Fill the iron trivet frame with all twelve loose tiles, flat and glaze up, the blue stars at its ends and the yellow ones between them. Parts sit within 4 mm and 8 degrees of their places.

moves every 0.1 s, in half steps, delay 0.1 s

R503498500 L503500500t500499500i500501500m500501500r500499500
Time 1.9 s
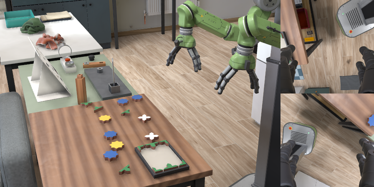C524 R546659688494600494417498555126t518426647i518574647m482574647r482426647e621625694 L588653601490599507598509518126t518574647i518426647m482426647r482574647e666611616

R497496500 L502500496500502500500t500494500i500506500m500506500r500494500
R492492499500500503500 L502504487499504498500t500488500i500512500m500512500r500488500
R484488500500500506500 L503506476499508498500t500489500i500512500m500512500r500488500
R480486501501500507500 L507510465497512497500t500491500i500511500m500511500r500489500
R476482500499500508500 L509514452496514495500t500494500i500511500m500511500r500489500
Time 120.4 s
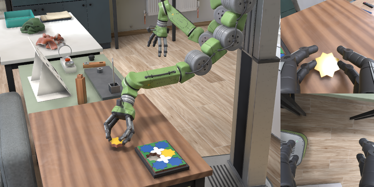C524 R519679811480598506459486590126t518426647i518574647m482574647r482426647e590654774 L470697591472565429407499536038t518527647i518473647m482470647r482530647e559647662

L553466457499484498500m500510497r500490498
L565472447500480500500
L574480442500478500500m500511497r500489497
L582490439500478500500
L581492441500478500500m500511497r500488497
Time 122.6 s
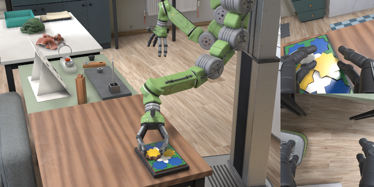C524 R519679811480598506459486590126t518426647i518574647m482574647r482426647e590655774 L506697564498565424400500503043t518530647i518471647m482471646r482529646e571649656

Lt500507500i500492500m500503498r500497498
Lm500502498r500498498
Lm500501499r500499499
Lm500500499r500500499
Lm500499500r500502500
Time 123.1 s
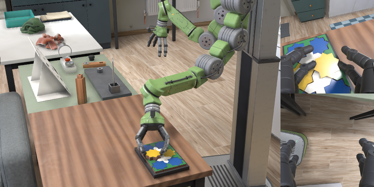C524 R519679811480598506459486590126t518426647i518574647m482574647r482426647e590655774 L506697564498565424400500503057t518536647i518463647m482469645r482530645e571649656

Lm500498500r500503500
Lm500497501r500503501
Lm500495501r500505501
Lr500504501
Lm500497501
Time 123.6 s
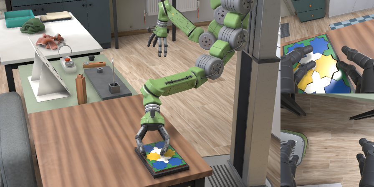C524 R519679811480598506459486590126t518426647i518574647m482574647r482426647e590655774 L506697564498565424400500503058t518537647i518463647m482466646r482534646e571649656

hold
hold
L503488500
L505476503t500503500i500498500m500498500r500503501
L511462509t500508500i500492500m500492500r500509501
L517448517t500513500i500487500m500487500r500514500
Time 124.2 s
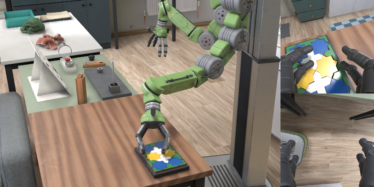C524 R519679811480598506459486590126t518426647i518574647m482574647r482426647e590655774 L506695565498565424400500503060t518538647i518462647m482462647r482538647e571649656

L527436525t500516500i500483500m500483500r500517500
L532428528t500518500i500482500m500482500r500518500
L535430528t500516500i500482500m500481500r500518500
L532438525t500519499i500482499m500481499r500518499
L525452520t500510500i500486499m500486499r500513499
